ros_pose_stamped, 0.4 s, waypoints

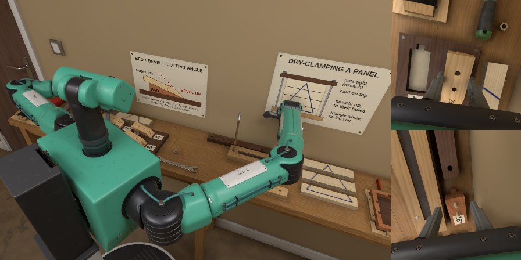R 802 -242 86, 6 3 -100, 91 41 7, 54. L 374 531 72, -6 19 -98, 93 36 1, 43. Base. Camera -155 -550 885, 59 52 -62, 68 -74 2
right_pose: {position: {x: 0.8022, y: -0.2416, z: 0.0861}, orientation: {x: 0.544, y: 0.838, z: 0.029, w: 0.019}}
right_gripper: {position: 0.0538}
left_pose: {position: {x: 0.3742, y: 0.5314, z: 0.0716}, orientation: {x: -0.561, y: -0.822, z: -0.060, w: 0.080}}
left_gripper: {position: 0.0428}
base: {forward: 0.0000, left: 0.0000, turn_left: 0.000}

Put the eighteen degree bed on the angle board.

right_pose: {position: {x: 0.8039, y: -0.2419, z: 0.0490}, orientation: {x: 0.544, y: 0.838, z: 0.033, w: 0.015}}
right_gripper: {position: 0.0508}
left_pose: {position: {x: 0.3738, y: 0.5363, z: 0.0635}, orientation: {x: -0.562, y: -0.822, z: -0.055, w: 0.079}}
left_gripper: {position: 0.0331}
